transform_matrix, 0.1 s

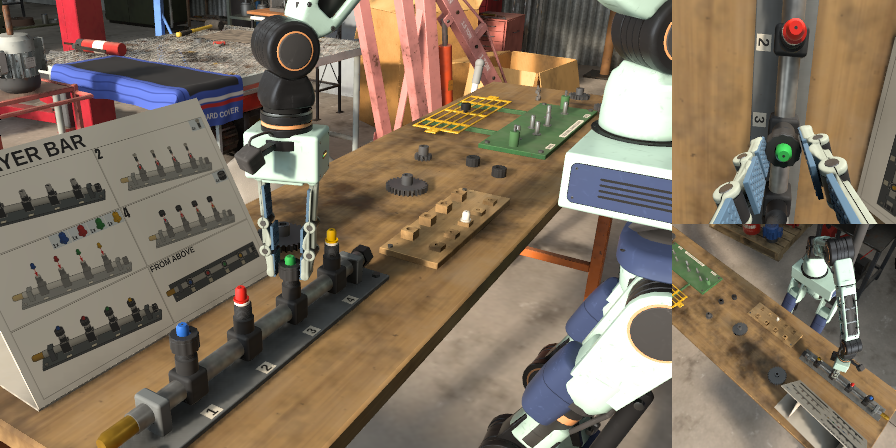R 374 419 108, 0 1 -100, 94 34 0, 33. Base. Camera -115 1066 528, 49 -77 -41, -84 -54 1
matrix: -0.339 0.941 -0.002 0.374 0.941 0.339 0.007 0.419 0.007 0.000 -1.000 0.108; gripper: 0.033
base: 0.000 0.000 0.000

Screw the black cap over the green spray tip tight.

matrix: -0.313 0.950 0.000 0.376 0.950 0.313 -0.001 0.418 -0.001 0.000 -1.000 0.108; gripper: 0.043
